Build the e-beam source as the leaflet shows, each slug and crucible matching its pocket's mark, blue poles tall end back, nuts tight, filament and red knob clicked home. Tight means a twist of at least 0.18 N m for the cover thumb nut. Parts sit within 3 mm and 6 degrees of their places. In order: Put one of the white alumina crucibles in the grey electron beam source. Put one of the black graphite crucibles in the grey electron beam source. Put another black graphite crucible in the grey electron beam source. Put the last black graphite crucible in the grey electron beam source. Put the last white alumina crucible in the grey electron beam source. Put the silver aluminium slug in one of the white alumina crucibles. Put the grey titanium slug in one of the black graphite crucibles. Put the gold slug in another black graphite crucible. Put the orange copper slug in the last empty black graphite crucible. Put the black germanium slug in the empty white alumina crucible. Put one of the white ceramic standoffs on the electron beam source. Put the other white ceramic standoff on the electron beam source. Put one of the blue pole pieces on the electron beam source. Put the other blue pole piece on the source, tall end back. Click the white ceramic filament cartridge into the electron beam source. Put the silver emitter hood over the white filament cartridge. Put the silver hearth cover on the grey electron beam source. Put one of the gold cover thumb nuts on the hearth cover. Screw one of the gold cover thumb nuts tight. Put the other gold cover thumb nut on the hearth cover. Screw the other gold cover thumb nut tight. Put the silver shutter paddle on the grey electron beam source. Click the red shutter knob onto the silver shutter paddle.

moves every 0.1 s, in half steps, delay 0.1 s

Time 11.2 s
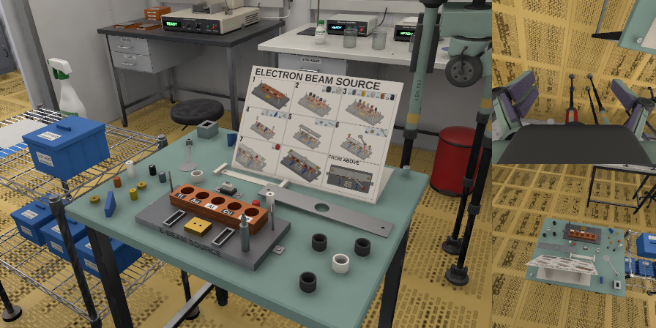C529 R672577477500600500407500538120e734558526

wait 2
B501502498
B502504495
B503506493
B504508491
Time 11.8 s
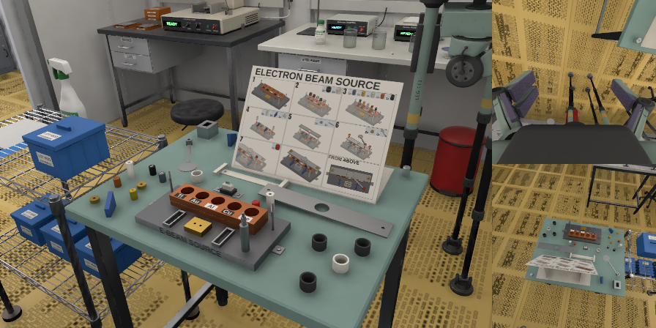C529 R671577476500600500408500539120e734558525

B505511489
B506513487
B507514485
B508516483
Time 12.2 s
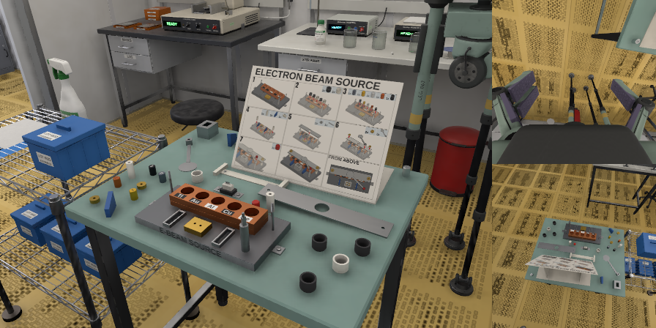C529 R669577473500600500409500542120e734558521

B510518480
B511520478
B511521476
B511523475
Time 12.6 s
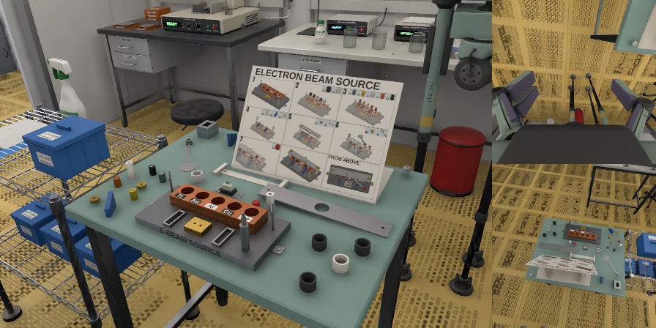C529 R664577468500600500412500548120e732558510

B513525473
B514527470
B515529468
B516530467
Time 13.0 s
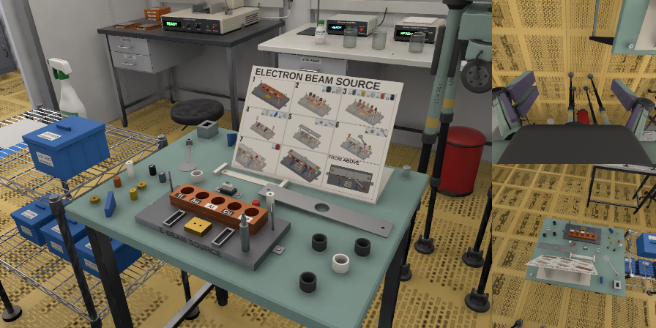C529 R658577462500600500417500556120e729558498

B517531466
B517533464
B518534462
B519535462
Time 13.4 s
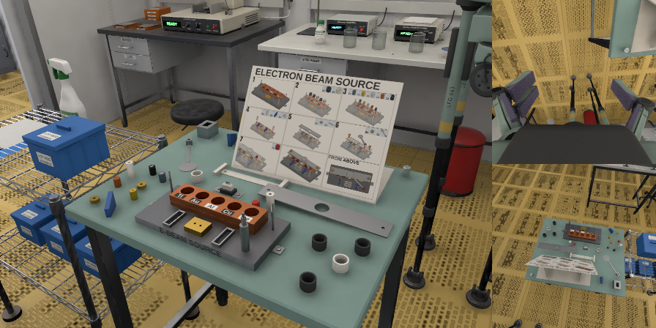C529 R650577456500600500423500564120e724558484

B520537459
B520537459
B521539457
B521540456
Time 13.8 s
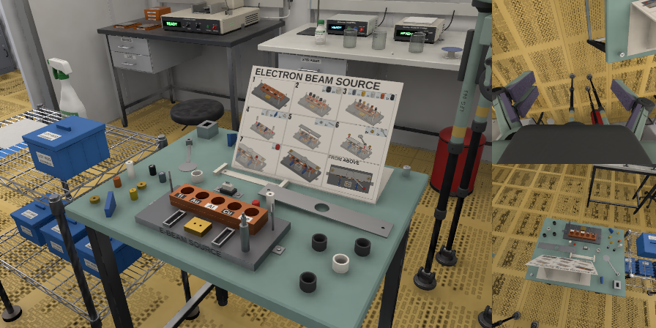C529 R639576450500600500432500573120e716558468

B522541455
B523542453
B523543452
B524544451
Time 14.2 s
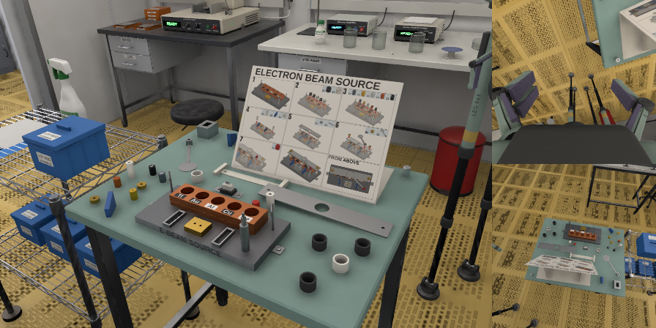C529 R626577445500600500443500582120e706558452

B524544451
B525545451
B524544451
B525545450
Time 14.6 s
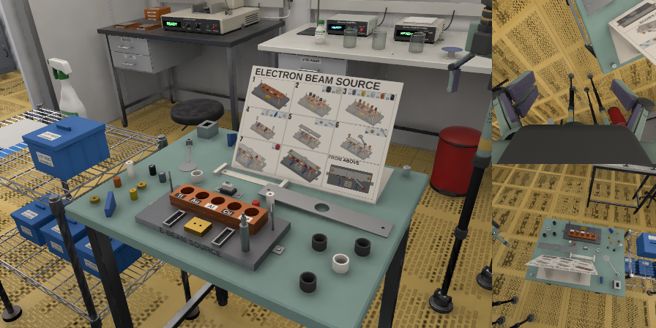C529 R614577441500600500454500589120e695558440

B524545450
B525546449
B525546448
B526547448
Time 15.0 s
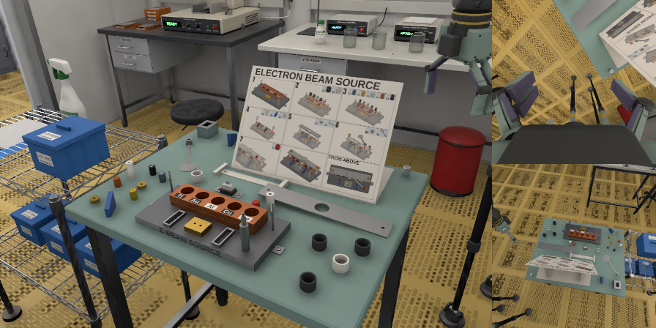C529 R597576439500600500470500595120e675558423

B525547449
B525545450
B525544450
B525545450
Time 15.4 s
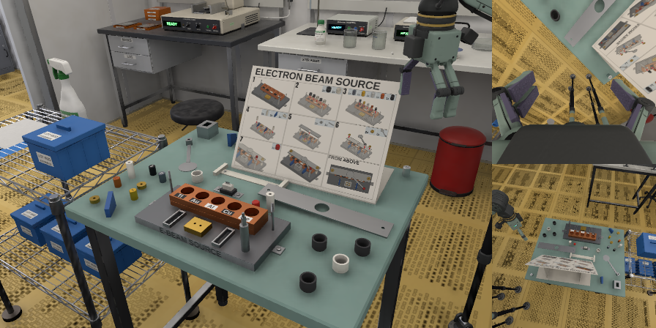C529 R584576440500600500483500599120e661558414

B524545451
B524545450
B523543452
B523543452
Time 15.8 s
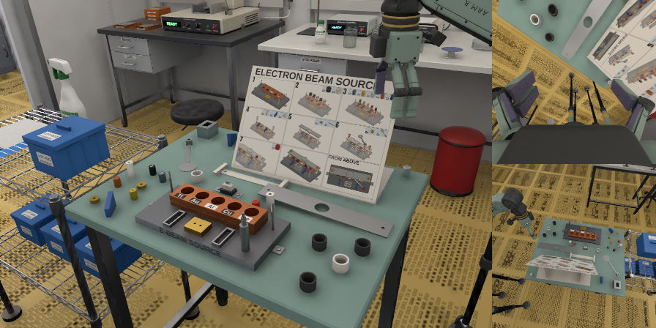C529 R569577442500600500498500600120e642558406

B523542454
B523541454
B522541455
B521540455
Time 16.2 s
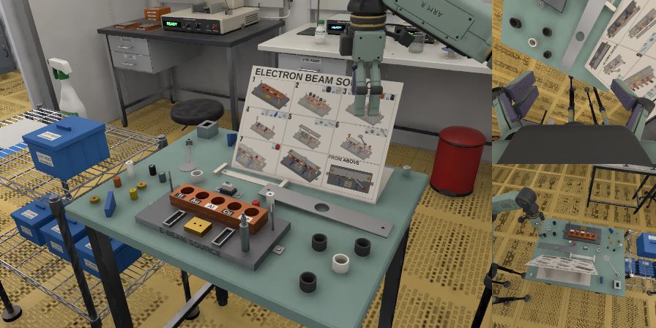C529 R556577447500600500512500599120e623558400

B521539457
B520537459
B519536460
B519535461
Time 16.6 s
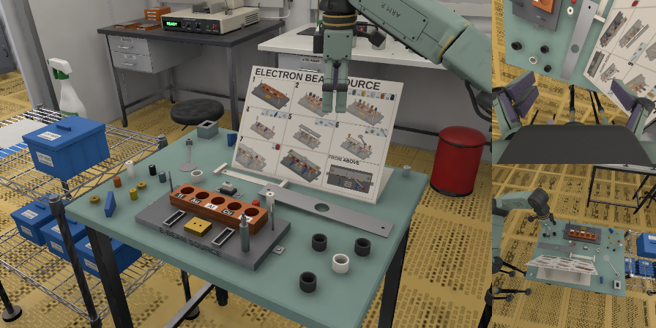C529 R544577453500600500524500597120e604558398

B518534463
B517532465
B516531466
B515529468
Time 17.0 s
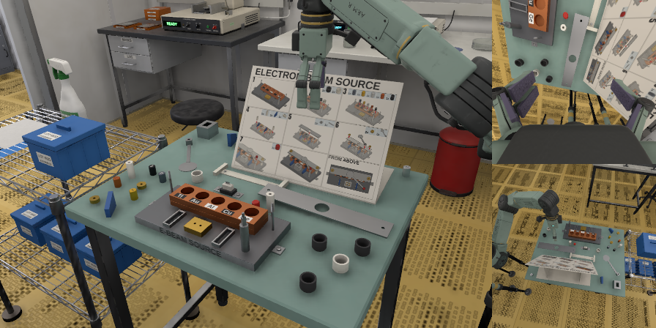C529 R535577459500600500535500594120e588558398

B514528469
B514526471
B513525473
B512523475
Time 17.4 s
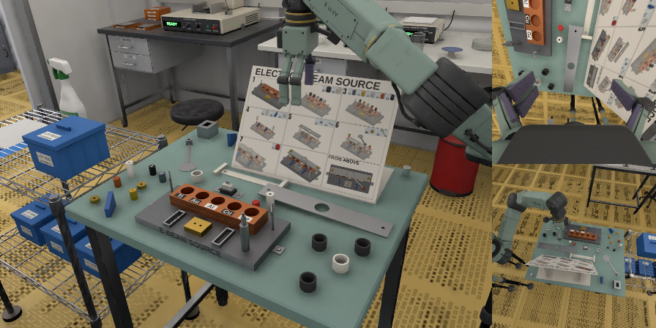C529 R527577465500600500544500590120e572558399

B511521477
B510520478
B509518481
B508515483
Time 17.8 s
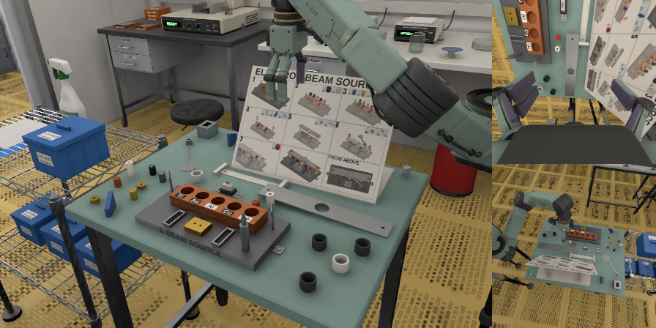C529 R523577469500600500549500587120e565558401

B507513485
B505512488
B505510489
B504508491
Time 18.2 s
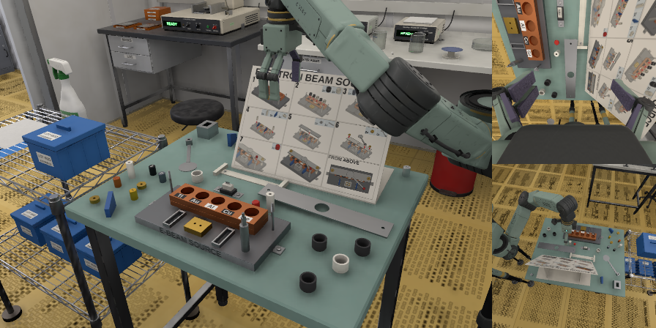C529 R520577472500600500553500585120e559558402

B503506494
B502504496
hold
hold
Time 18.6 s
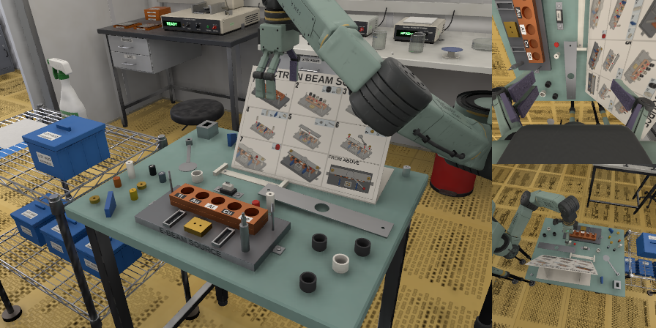C529 R519577473500600500555500584120e556558403

hold
hold
hold
hold
R476516510500498500500
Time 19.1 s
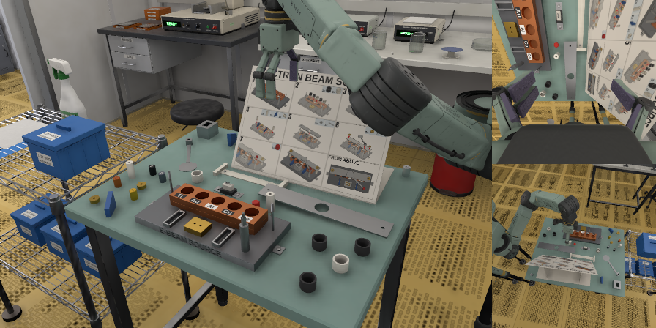C529 R519577474500600500555500584120e556558403

R452534520500496500460
R429550530500494500460
R419556534500492500460
R414560537500490500460
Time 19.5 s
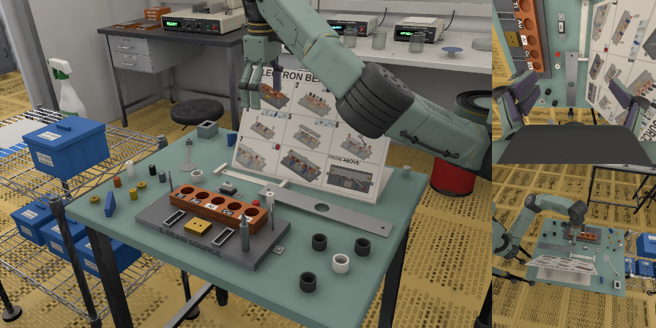C529 R506586479501600500551500586108e549562410

R414560537500490502460
R414560537499490504460
R414560535501488504460
R414562535502488502465
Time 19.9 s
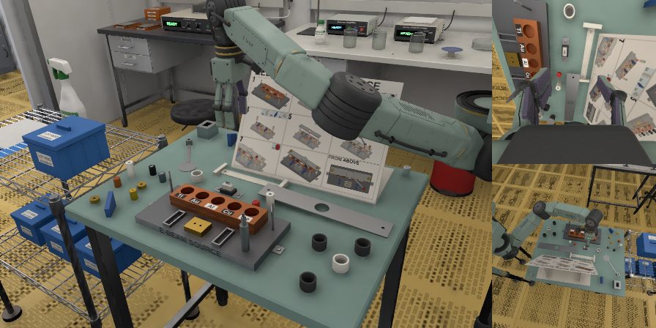C529 R489597486501600499545500589076e543567419

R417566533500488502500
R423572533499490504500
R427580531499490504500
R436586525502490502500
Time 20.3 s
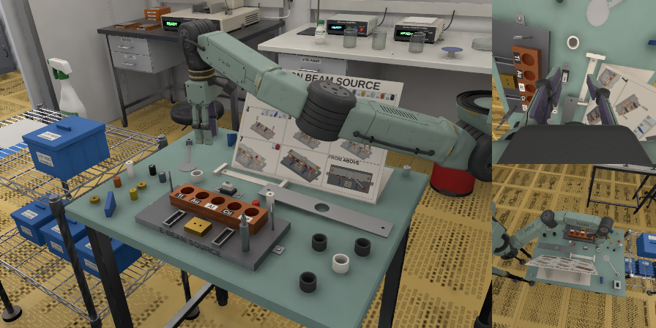C529 R471614493501600499537500593046e536577438

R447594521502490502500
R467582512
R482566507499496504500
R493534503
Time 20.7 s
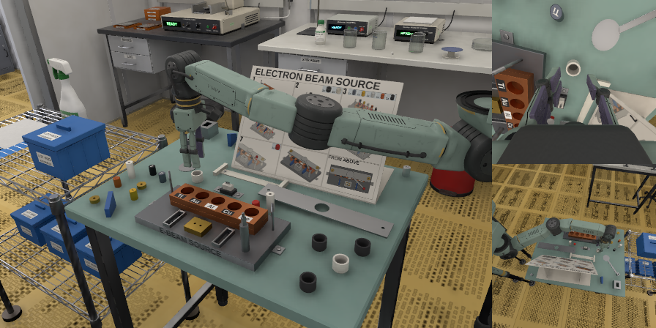C529 R463630496501600500533500595046e534584444

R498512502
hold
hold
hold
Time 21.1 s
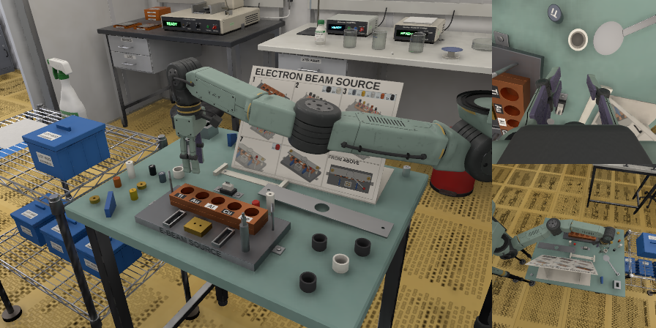C529 R462633497500600500532500595046e534587443

hold
hold
R489490504502492502500
R474480511501484506500
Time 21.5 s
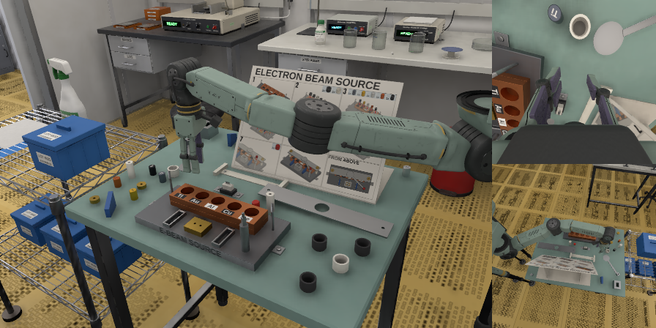C529 R462633497499600500531500595046e534587443

R455484522502474513500
R442498530503468519500
R449512525503472517500
R465518516502480511500
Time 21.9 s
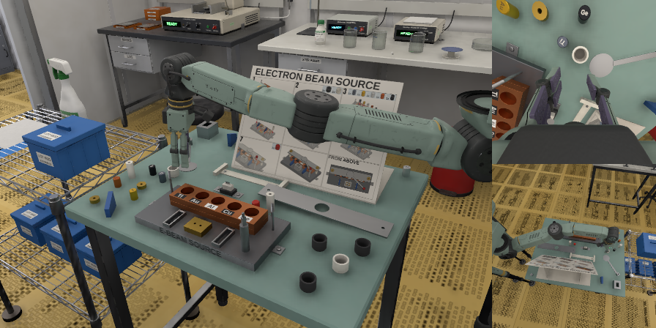C529 R452631502490599501512501599046e535586454

R482512507501490506500
hold
R498502500
hold
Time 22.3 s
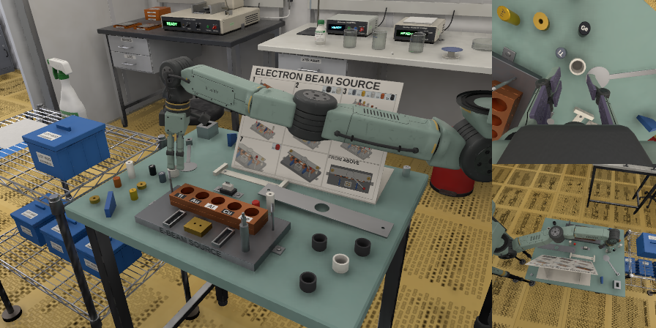C529 R449633503487599500505500600046e535587459

hold
hold
hold
R500496500504478501500
R500494500508456501500
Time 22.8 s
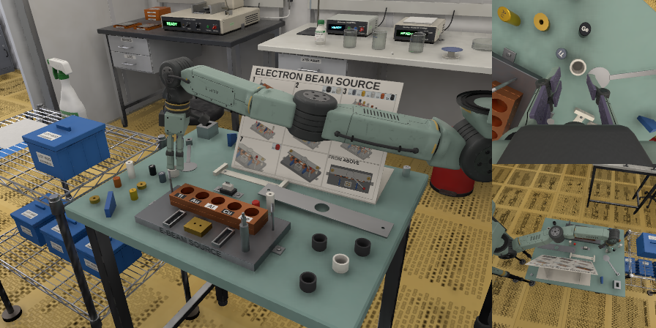C529 R449633503486599501500499600046e535587458

R500492502510436502500
R500492502512424502500
R498492502512420502500
R496492499514418501500
